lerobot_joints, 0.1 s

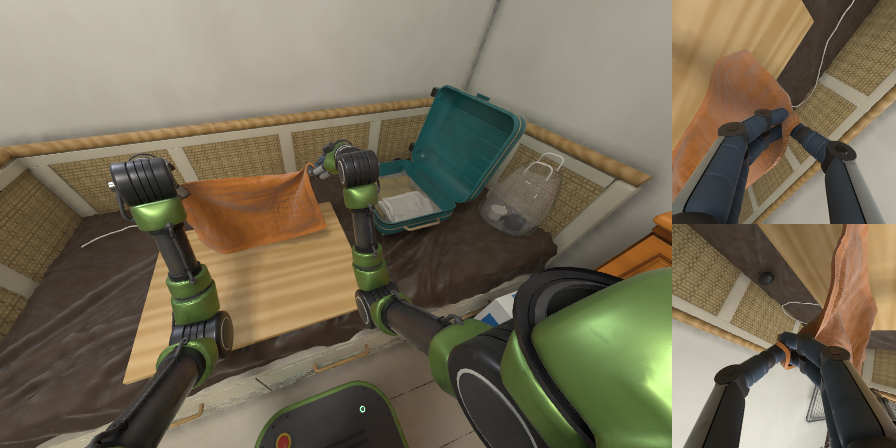R joints -3 33 122 -7 -77 -132, 699 -149 346, 68 41 -61, -70 60 -39, 0, tips 0 -4 144, 12 4 146, -12 7 147. L joints -4 40 117 -24 -86 -155, 698 230 347, 58 3 -81, 70 49 52, 0, tips 0 8 145, 12 -4 146, -12 -6 148. Torso joints 237. Base. Head -18 46. Camera 111 -25 722, 66 -21 -72, -31 -95 0
{"right_j1.pos": -3.0, "right_j2.pos": 32.8, "right_j3.pos": 122.2, "right_j4.pos": -7.0, "right_j5.pos": -77.4, "right_j6.pos": -131.6, "right_grip.pos": 0, "right_thumb_x.pos": 0.0, "right_thumb_y.pos": -3.7, "right_thumb_z.pos": 144.0, "right_index_x.pos": 11.5, "right_index_y.pos": 3.9, "right_index_z.pos": 146.4, "right_middle_x.pos": -11.5, "right_middle_y.pos": 6.6, "right_middle_z.pos": 147.4, "left_j1.pos": -4.3, "left_j2.pos": 39.7, "left_j3.pos": 117.4, "left_j4.pos": -24.0, "left_j5.pos": -85.6, "left_j6.pos": -154.6, "left_grip.pos": 0, "left_thumb_x.pos": 0.0, "left_thumb_y.pos": 7.8, "left_thumb_z.pos": 145.4, "left_index_x.pos": 11.5, "left_index_y.pos": -3.7, "left_index_z.pos": 146.2, "left_middle_x.pos": -11.5, "left_middle_y.pos": -5.9, "left_middle_z.pos": 148.2, "t1.pos": 236.8, "forward.pos": 0.0, "left.pos": 0.0, "turn_left.pos": 0.0, "pan.pos": -17.9, "tilt.pos": 46.0}

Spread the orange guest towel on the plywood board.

{"right_j1.pos": -3.6, "right_j2.pos": 35.2, "right_j3.pos": 115.0, "right_j4.pos": -6.9, "right_j5.pos": -72.4, "right_j6.pos": -130.9, "right_grip.pos": 0, "right_thumb_x.pos": 0.0, "right_thumb_y.pos": 22.9, "right_thumb_z.pos": 126.8, "right_index_x.pos": 11.5, "right_index_y.pos": -19.0, "right_index_z.pos": 133.7, "right_middle_x.pos": -11.5, "right_middle_y.pos": -18.0, "right_middle_z.pos": 133.3, "left_j1.pos": -2.7, "left_j2.pos": 41.5, "left_j3.pos": 110.8, "left_j4.pos": -22.6, "left_j5.pos": -80.0, "left_j6.pos": -153.9, "left_grip.pos": 0, "left_thumb_x.pos": 0.0, "left_thumb_y.pos": -21.6, "left_thumb_z.pos": 126.9, "left_index_x.pos": 11.5, "left_index_y.pos": 17.7, "left_index_z.pos": 133.9, "left_middle_x.pos": -11.5, "left_middle_y.pos": 20.8, "left_middle_z.pos": 133.5, "t1.pos": 236.8, "forward.pos": 0.0, "left.pos": 0.2, "turn_left.pos": 0.0, "pan.pos": -17.9, "tilt.pos": 46.0}
